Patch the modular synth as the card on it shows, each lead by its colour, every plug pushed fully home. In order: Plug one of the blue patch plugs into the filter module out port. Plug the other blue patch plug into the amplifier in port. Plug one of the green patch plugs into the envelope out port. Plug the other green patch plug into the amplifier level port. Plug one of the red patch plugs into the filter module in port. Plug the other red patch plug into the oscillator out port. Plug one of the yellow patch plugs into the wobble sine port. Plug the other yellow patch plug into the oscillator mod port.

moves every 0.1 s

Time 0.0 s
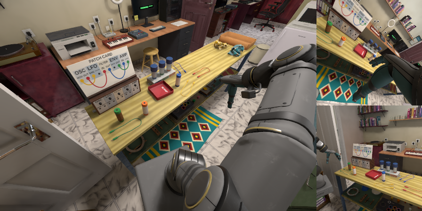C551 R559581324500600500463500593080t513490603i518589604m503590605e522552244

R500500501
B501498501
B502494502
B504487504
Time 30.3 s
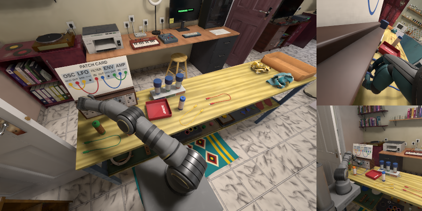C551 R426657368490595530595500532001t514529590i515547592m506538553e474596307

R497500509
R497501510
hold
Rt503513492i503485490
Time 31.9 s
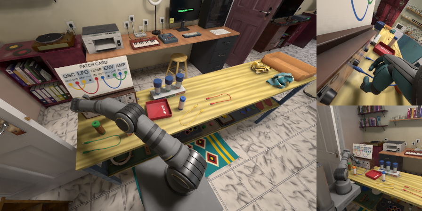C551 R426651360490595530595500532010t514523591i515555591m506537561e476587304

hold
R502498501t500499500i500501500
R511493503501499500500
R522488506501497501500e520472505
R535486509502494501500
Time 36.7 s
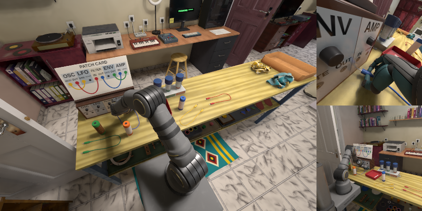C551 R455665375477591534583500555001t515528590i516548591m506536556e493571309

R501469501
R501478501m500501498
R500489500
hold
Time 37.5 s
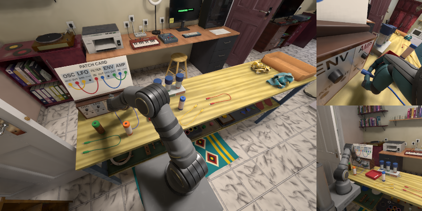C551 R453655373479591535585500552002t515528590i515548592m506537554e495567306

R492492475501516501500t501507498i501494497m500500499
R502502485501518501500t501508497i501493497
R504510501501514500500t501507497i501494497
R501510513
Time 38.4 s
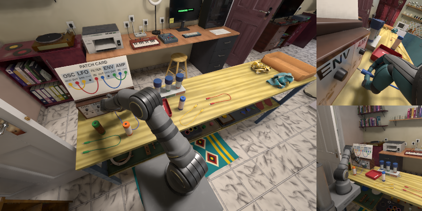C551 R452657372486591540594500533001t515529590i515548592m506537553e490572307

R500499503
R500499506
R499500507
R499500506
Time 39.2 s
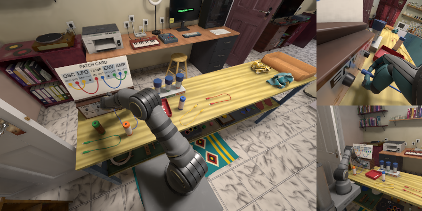C551 R451657375486591540594500533001t515529590i515548592m506537553e490574309

hold
R500500502t501507497i501492496
R499500503t501509496i502491495
R498500505t501510495i502490494
R497500507t502512494i502489493
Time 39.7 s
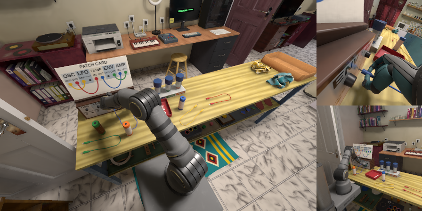C551 R451657376486591540594500533001t515529590i516548592m506537553e489575309

R497500508t503514493i503487492
R497500508t503515491i503485490
R496500509t503517491i503483489
R496501510t504518489i504482487
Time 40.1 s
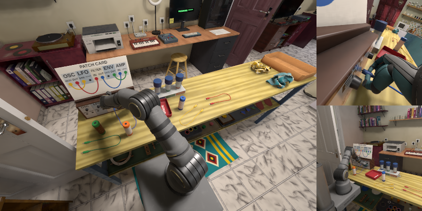C551 R450657378486591540594500533000t514530590i515548591m506537553e488576310

R496501509
R496500509
Rt504517490
Rt503513493i503486491
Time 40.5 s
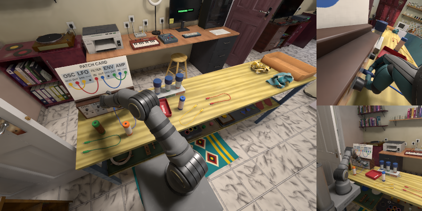C551 R449657379486591540594500533000t512530589i515548591m506537553e487578311

R498500505t502505498i501494498
R500499502t501499500i500499500
R501499499t501498500i500501500
R502499496t501498500i500501500
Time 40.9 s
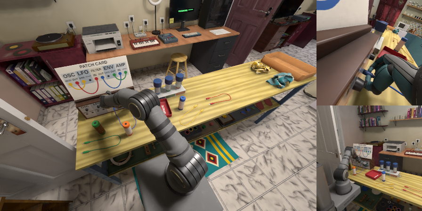C551 R450657378486590540594500533003t512528589i515550592m506537553e488576310

R504494491t501498500i500502499e506491498
R505488487t500495501i499505499m500500501
R507483484t501496501i499506500m500499505
R506483484i499504500m500499507
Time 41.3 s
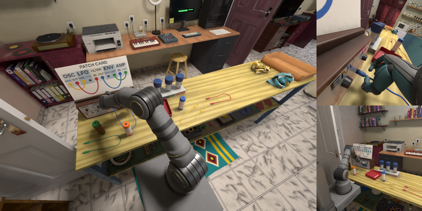C551 R451653373486590540594500533009t513524590i514555592m506536556e491572308

R504489489i500501500m500499506
R502495495m500500505
Rt501500500
hold
hold
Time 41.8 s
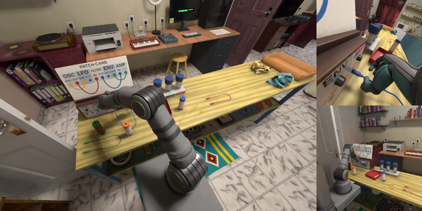C551 R452651371486591540594500533010t514524590i515556591m506536562e492569306

R503490490500496500500t500499500i500501500
R506481478500492500500
R506472465500486500500
R504470458499483500500
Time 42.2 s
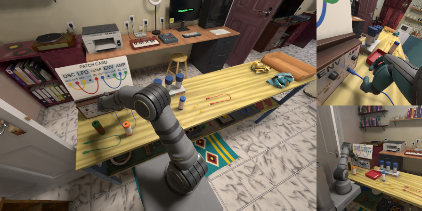C551 R453645364482590539591500542011t514523590i514557591m506536562e497562300

R497472453499480499500
R490476451499479499500
R482482450499478499500
R477487452498479499500
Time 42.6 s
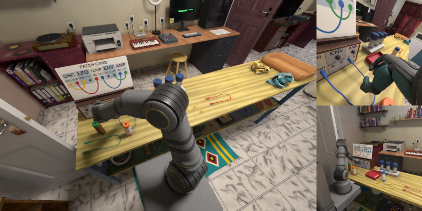C551 R451636348474591533579500562011t514523590i514557591m506536562e505553287

R471492453498479499500
R467496455499479499500
R465499456499478500500
R463501458499478500500
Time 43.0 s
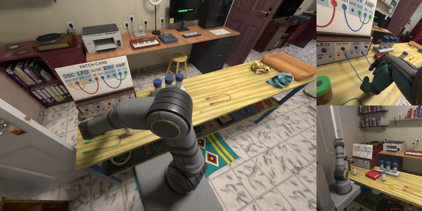C551 R438634328467592523556500583011t514523590i514557591m506536562e506551282

R462503459499479500500
R461504460499479499500
R459508462499478499500
R458512467500478499500e478512509
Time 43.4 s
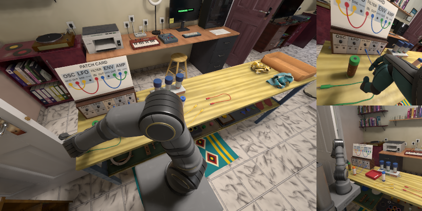C551 R423635312463592512531500595011t514523590i514557591m506536562e501553282

R457521476500478500500
R457528488500479500500
R463535503499479500500
R470537515499480500500
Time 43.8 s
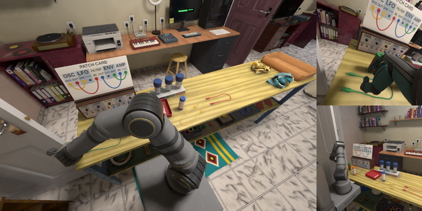C551 R407645306463593502504500600011t514523590i514557591m506536562e491560287

R480534522499483500500
R486527522500486500500
R493516515
R498506508500496501500
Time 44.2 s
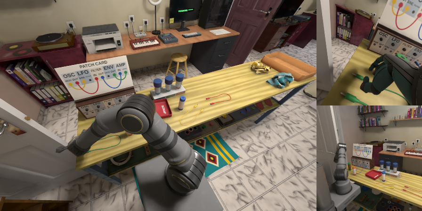C551 R400656312464593494485500599011t514523590i514557591m506536562e486565293

hold
hold
hold
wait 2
R498511502
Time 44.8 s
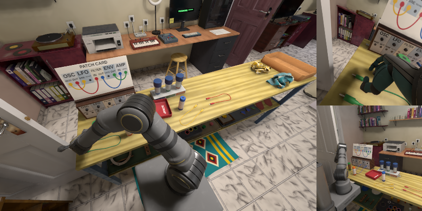C551 R400656313463593494484500599011t514523590i514557591m506536562e486565293

R496521504
R494528504500499500500
R495526504
R496522501
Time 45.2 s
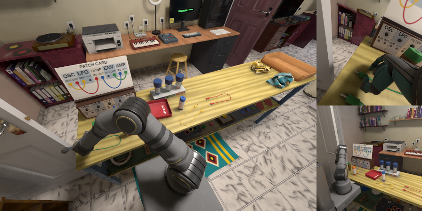C551 R398664314463593494483500599011t514523590i514557591m506536562e482571294

R497515501
R499508500
hold
hold
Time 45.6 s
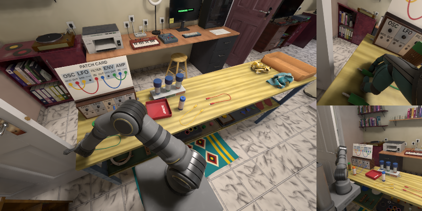C551 R397669314463593494483500599011t515523590i515557591m506536562e479573295

Rt500502501i500498501
Rt500504501i500496501
Ri500496501
Ri501495500
Rt500502500i501495500
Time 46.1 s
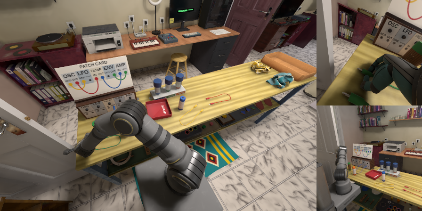C551 R397669314463593494483500599005t515526590i515552592m506536562e479573295

Ri500495500
Rt499502500i500495500
Rt499499500i500499500
Rt500503498i501497498m500500499
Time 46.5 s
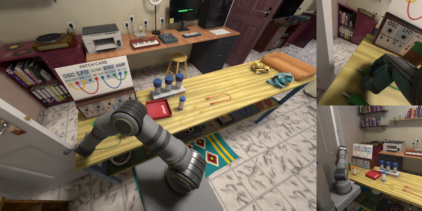C551 R397669314463593494483500599003t515527590i515548592m506536562e479573295

Rt500507497i501494496m500500497
Rt500508497i501493496
R500499501t500508497i501492497m500500497
R500495501m500500497
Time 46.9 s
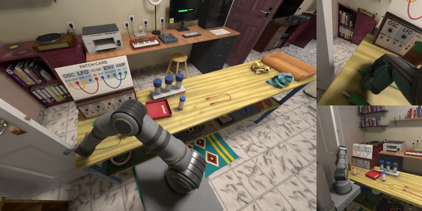C551 R397669314463593494483500599001t515528589i516547591m506536559e479573295

R501487501t501508497
R501478501t501507497m500500497
R501471500t501504499i501496498
R501469501t500503499m500500497
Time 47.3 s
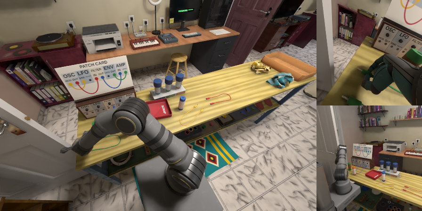C551 R397662314463593494483500599001t515528590i515547591m506536555e482570294

R501477501m500501498
Ri500497498
hold
hold
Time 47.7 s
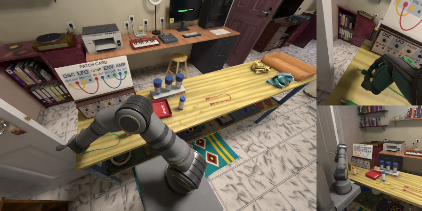C551 R397657314463593494483500599002t515527590i515547591m506537553e485567293

R503486499500506500500t501505498i501496498
R505471498501513500500t501506497i501495497
R507459498502518500500
R509456498502520500500t501507497i501493497m500501499e507490491
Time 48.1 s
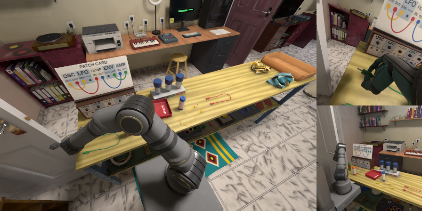C551 R398648313462593500496499600002t515528590i515547591m506537553e486564291

R511456502502521500500t501509497i502492497
R514457507501521499500t501510496i502491495
R518463515501520499500t501511495i502490494
R521471523501520499500t501512494i501488492
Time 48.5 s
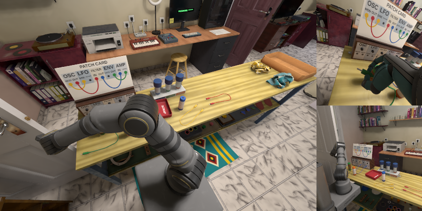C551 R403633316464593511523497597002t515528590i517547592m506538553e489561288

R523482531502521499500t502513493i502487492
R523492535502521499500t502511495i503489494
R523502538502521499500t501507497i501493496
R522509538502521499500t501506498i501494497
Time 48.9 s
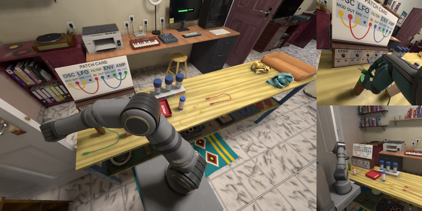C551 R412628328470593522548495588002t515528590i515547592m506538553e490561289

R522514538502521498500
R521515537501521498500
R521516537501521499500
R522517536501520499500
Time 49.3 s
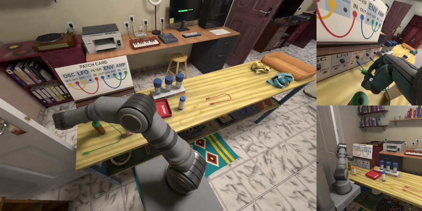C551 R420634342479593530569493572002t515528590i515547592m506538553e486566294

R524517535502520499500
R525517533501520498500
R527517531501521498500e494520518
R529518529501521499500
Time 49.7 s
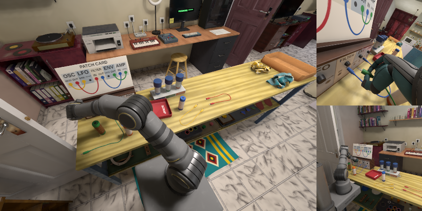C551 R429641355490593536586490551002t515528590i515547592m506538553e483573300

R532519525501521499500
R534520521501519499500
R532523518500514499500
R526526518500507499500
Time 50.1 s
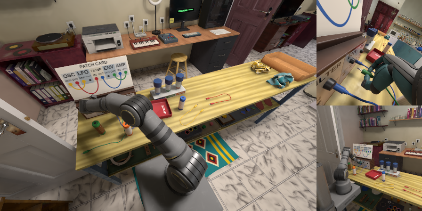C551 R441648363500592538595488528002t515528590i515547592m506538553e483578305

R515526516
R506521514
R500513508500500500500
hold
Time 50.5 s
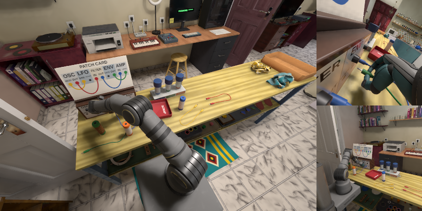C551 R445657368501593538596488526002t515528590i515547592m506538553e482582308

hold
R501499500
hold
R501499501
R500499504500496500500
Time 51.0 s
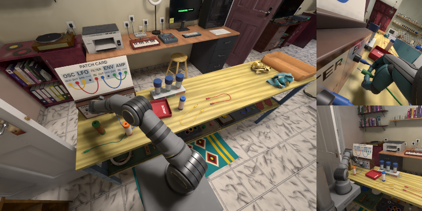C551 R445657368501592538596488527002t515528590i515547592m506538553e482583308

R500499507500493500500
R500499508500493500500
R499499507
R499500506
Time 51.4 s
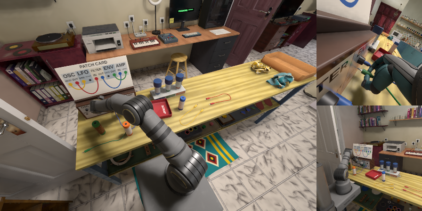C551 R444657371499592538593488533002t515528590i515547592m506538553e482582308

R499500505
hold
R500499502
hold
